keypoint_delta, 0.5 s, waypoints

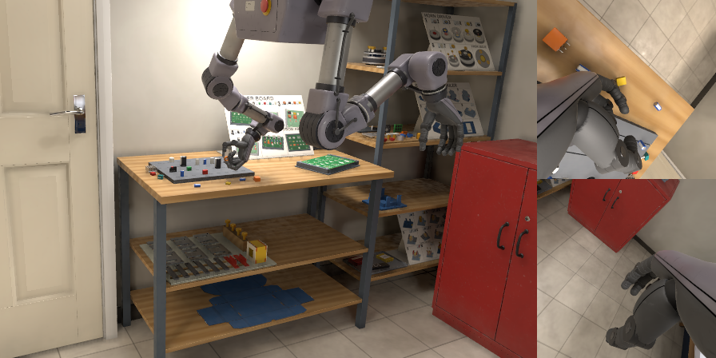R 457 281 1388, -15 98 -15, 85 21 49, 60, tips 15 9 125, 24 84 126, 5 84 125, -14 85 122, -36 84 110. L -143 471 1929, -92 17 -36, -25 -95 18, 19, tips 16 -23 108, 23 -70 109, 5 -44 74, -11 -40 66, -27 -38 59. Base. Camera 564, 2 27 96, 100 -6 0

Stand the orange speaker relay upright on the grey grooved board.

R500500501496499498504501502t500500500i500500500m500499500r500501500l500500500 L575476512522624560549589513t500500500i501500500m500500500r500500500l500500500 B500500500
